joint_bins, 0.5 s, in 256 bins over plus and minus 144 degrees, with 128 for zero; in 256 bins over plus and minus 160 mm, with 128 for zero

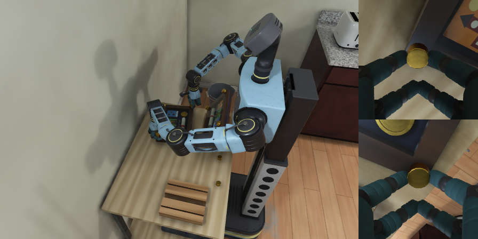R joints 65 71 -95 119 69 -72 110, 358 -286 58, -5 -2 -100, 54 -84 -1, 17, tips 18 -16 130, 19 17 131, -19 4 126, -19 -5 126. L joints 66 6 -85 61 -112 84 -92, 507 13 58, -3 5 -100, -85 -53 0, 17, tips 19 16 130, 19 -17 131, -19 -5 126, -19 5 126. Torso joints 740. Base. Camera 180 797 1089, 17 -66 -73, -97 -23 -2

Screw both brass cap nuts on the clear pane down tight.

127 128 128 128 128 128 132 5 128 128 128 128 128 128 128 128 128 128 128 128 128 128 128 128 128 128 125 6 128 128 128 128 128 128 128 128 128 128 128 128 128 128 128 128
